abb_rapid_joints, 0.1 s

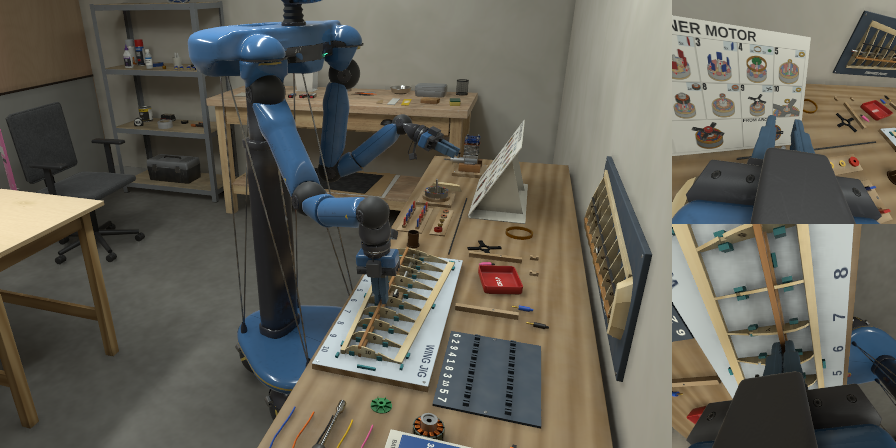R joints 26 39 69 4 -104 51, 615 -454 55, 9 4 -99, -96 -25 -10, 6. L joints 33 -15 144 34 -67 -27, 467 330 206, 94 0 -34, 0 -100 0, 24. Torso joints 627. Base. Camera 1177 -1472 752, -52 76 -40, 83 55 -2
T_ROB_R: MoveAbsJ [25.7,39.0,69.4,4.4,-104.4,50.8], vmax, fine, tool0;
T_ROB_R: g_MoveTo 6.1;
T_ROB_L: MoveAbsJ [32.7,-15.1,144.2,33.5,-66.6,-27.3], vmax, fine, tool0;
T_ROB_L: g_MoveTo 24.1;
Set_torso [627.2];
Set_base [0.0,0.0,0.0];

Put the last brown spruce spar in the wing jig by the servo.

T_ROB_R: MoveAbsJ [25.4,39.7,67.9,3.8,-104.6,51.0], vmax, fine, tool0;
T_ROB_R: g_MoveTo 0.0;
T_ROB_L: MoveAbsJ [32.7,-15.2,144.3,33.6,-66.6,-27.3], vmax, fine, tool0;
Set_base [0.1,0.0,0.0];
